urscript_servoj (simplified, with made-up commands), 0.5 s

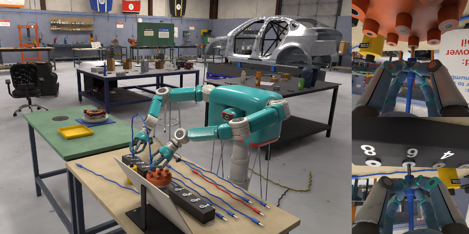R joints 68 60 -83 91 51 -37 12, 619 -281 103, 64 17 -75, 39 77 51, 7, tips 0 -5 119, 5 0 119, 0 15 121, -17 0 122. L joints 82 20 -84 62 52 -44 18, 668 -1 134, 66 -26 -71, -30 77 -56, 6, tips 0 5 120, 4 0 120, 0 -14 122, -18 0 122. Torso joints 489. Base. Camera 1433 1184 803, -58 -76 -28, -80 60 2
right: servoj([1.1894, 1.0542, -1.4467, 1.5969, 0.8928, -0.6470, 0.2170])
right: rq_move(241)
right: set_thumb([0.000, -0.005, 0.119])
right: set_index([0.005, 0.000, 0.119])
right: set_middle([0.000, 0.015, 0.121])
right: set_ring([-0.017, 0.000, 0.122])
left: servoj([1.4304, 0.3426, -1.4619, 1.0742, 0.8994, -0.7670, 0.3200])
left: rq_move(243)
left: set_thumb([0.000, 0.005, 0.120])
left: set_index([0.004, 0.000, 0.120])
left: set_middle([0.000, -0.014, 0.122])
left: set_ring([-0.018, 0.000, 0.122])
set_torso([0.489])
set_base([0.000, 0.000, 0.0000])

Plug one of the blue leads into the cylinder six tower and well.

right: servoj([1.1573, 1.0255, -1.4488, 1.5570, 0.8616, -0.6209, 0.2225])
right: rq_move(255)
right: set_thumb([0.000, 0.009, 0.108])
right: set_index([-0.017, 0.000, 0.100])
right: set_middle([-0.004, -0.011, 0.103])
right: set_ring([0.013, -0.002, 0.101])
left: servoj([1.4149, 0.3126, -1.4956, 1.0232, 0.8947, -0.7236, 0.3287])
left: rq_move(255)
left: set_thumb([0.000, -0.011, 0.108])
left: set_index([-0.021, 0.000, 0.099])
left: set_middle([-0.004, 0.013, 0.103])
left: set_ring([0.015, 0.004, 0.099])
set_base([0.000, 0.000, 0.0001])
